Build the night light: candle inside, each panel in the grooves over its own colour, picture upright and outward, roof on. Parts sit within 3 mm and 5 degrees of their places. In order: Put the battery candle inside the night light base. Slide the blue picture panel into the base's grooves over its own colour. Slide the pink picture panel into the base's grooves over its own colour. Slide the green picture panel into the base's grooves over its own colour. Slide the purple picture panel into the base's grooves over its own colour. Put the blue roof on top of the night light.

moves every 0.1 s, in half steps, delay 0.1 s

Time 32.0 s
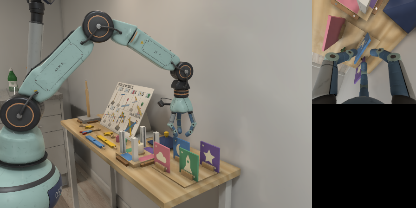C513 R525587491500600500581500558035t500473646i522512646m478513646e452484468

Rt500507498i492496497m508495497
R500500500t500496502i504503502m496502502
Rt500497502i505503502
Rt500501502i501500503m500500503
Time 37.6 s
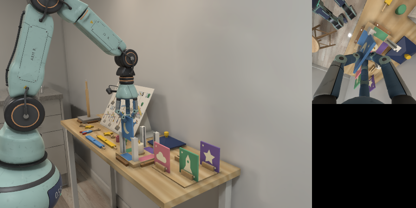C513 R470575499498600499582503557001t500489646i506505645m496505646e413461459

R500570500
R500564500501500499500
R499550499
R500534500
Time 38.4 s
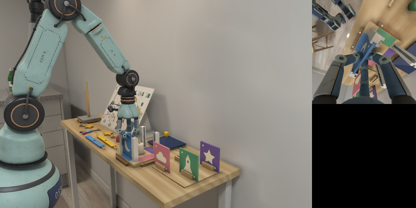C513 R470594499498600499582502557000t500489646i506505645m496505646e424466466

Rt500515492i483489488m516489488
R500500500t500499500i499500500m501500500
Rt500498500i502501500m498501500
Rt500496500i503502500m497502500
Rt500491500i509504500m489505500
R500498500t500485499i512506500m486506500
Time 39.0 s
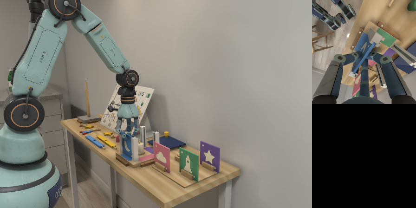C513 R470594499498600499582502557008t500485647i508507646m493507646e424466466

R500486500t500490500i511505501m487506500
R503474497t500496500i508503501m492503500
R519466488
R539464474
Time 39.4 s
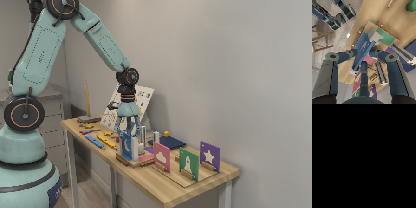C513 R470591499498600499582502557032t500474646i519512646m480512646e423465464

R567472457t500501500
R587484444501498499500
R597492437500498497500
R597496437
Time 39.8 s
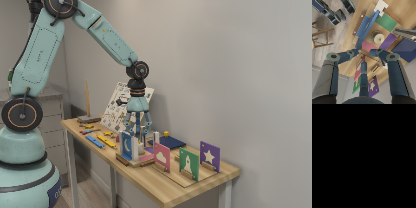C513 R483585490498600500582502557033t500475647i521512647m479513646e425466462

R589502442500498497500
R572510453
R547516468
R526520483
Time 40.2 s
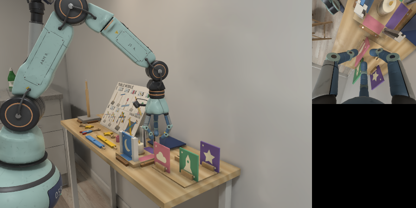C513 R502585478499600501581500558033t500475647i521512647m479513646e435471460

R509512494
R501504499
R500500500499500499500
hold
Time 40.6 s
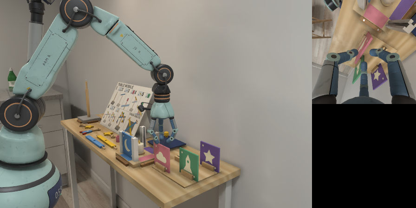C513 R505587475500600500581500558033t500475647i521512647m479513646e438473460

hold
R499508499t500505500i496498500m504498500
R499518499
R499530499t500505500i495498500
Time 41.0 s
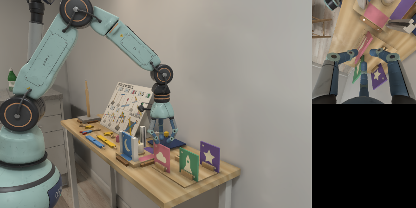C513 R505588475500600500581500558032t500476647i521512647m479512646e438473460

R499536499t500505500i495497500m504498500
R499532499t500505500i495497500m504498500
R499522501t500505500i495497500m504498500
R499510501t500505500i495497500m504497500
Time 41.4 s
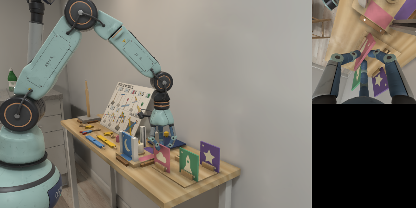C513 R505595475500600500581500558019t500483647i515509647m484510646e442475461

Rt500505500i495497500m504497500
Rt500505500i495497500m504497500
Rt500499500i499499499m504497500
Rm505497500
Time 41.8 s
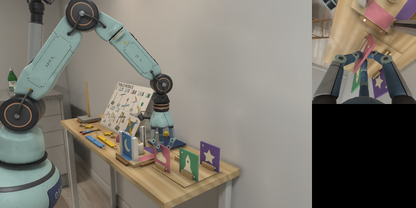C513 R505596475500600500581500558010t500488647i510507648m488507647e442475461

Rt500512494i486491491m512493493
Rt500524486i474484481m522487482
Rt500531480i468481472m528483473
Ri472481475m526482476
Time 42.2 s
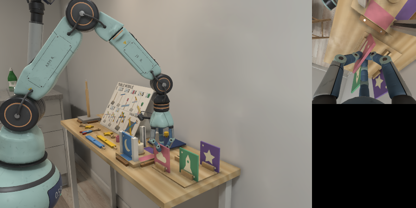C513 R505596475500600500581500558001t500489646i505505645m494505645e442475461

Rt500527482i472481474m527483475
R501498499
R501486499i472481473
R500472500500498500500
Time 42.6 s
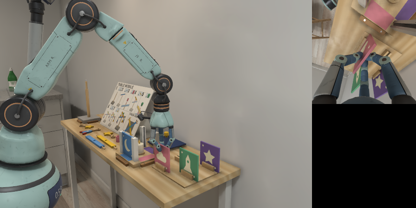C513 R505596475500600500581500558001t500490646i504505644m494505644e442475461

R499452501501486499500
R497436503501470499500
R496426504501450499500
R493428510501434499500
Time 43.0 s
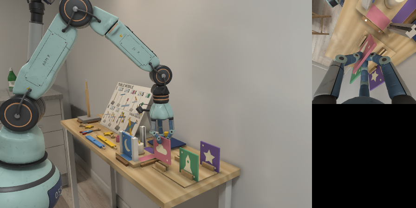C513 R505586475501600501574499567001t500490646i504506644m494505644e437472460

R487434515500424497500
R481444521500424497500
R474452528500424497500
R470460535499422496500
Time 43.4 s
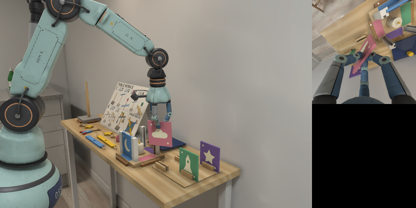C513 R502572478502600502530498595001t500490646i504506644m494505644e428467459

R464472540500422494500
R458480546499424496500
R455486549499432496500
R458490546500442497500
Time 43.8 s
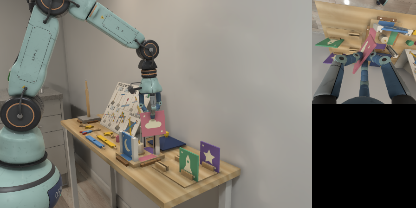C513 R494565487505600503472499596001t500490646i504506644m494505644e419463458

R468496536500458497500
R478502524500476500500
R490502513500490500500
hold
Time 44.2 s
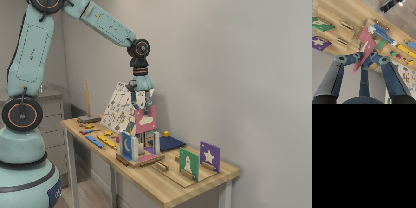C513 R487564495506600504442500581001t500490646i504506644m494505644e415462458

R500500500501500501500
hold
hold
R499504499499500499500
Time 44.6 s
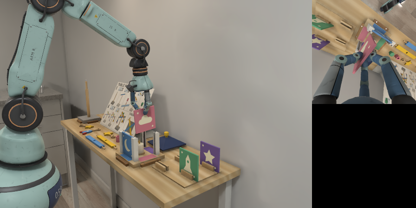C513 R487564495505600504442499581001t500490646i504506644m494505644e415462458

R499510499497498497500
R499512499
R500512497497498500500
R500512497
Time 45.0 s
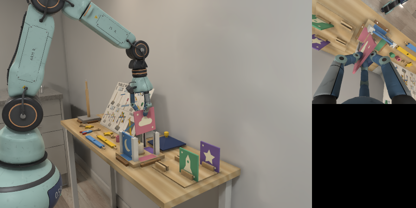C513 R486566495506600503441501581001t500490646i504506644m494505644e415462458

R499512499
R497510497
R496508496
R499510499
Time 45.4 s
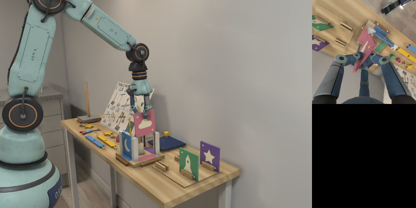C513 R486569494506600502440502580001t500490646i504506644m494505644e416462459

R501514501497500503500
R506522506493500507500
R510534507493500510500
R508552506
